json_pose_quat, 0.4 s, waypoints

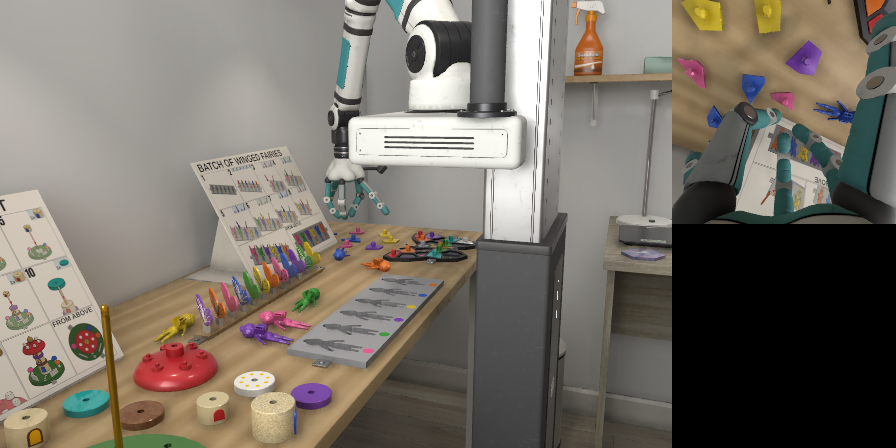R 408 -313 91, 0 0 -100, 40 92 0, 22, tips 0 -19 146, 113 -36 129, 11 15 146, -12 15 146, -112 -36 129. Base. Camera -257 1154 407, 42 -88 -21, -91 -42 -2
{"arm": {"position": [0.408, -0.313, 0.091], "rotation": [0.002, 0.205, 0.979, 0.001], "gripper": 0.022, "thumb": [0.000, -0.019, 0.146], "index": [0.113, -0.036, 0.129], "middle": [0.011, 0.015, 0.146], "ring": [-0.012, 0.015, 0.146], "little": [-0.112, -0.036, 0.129]}, "base": [0.000, 0.000, 0.000]}

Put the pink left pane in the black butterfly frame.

{"arm": {"position": [0.406, -0.312, 0.041], "rotation": [-0.001, 0.137, 0.991, 0.000], "middle": [0.012, 0.015, 0.146], "ring": [-0.012, 0.016, 0.146], "little": [-0.113, -0.036, 0.129]}, "base": [0.000, 0.000, 0.001]}
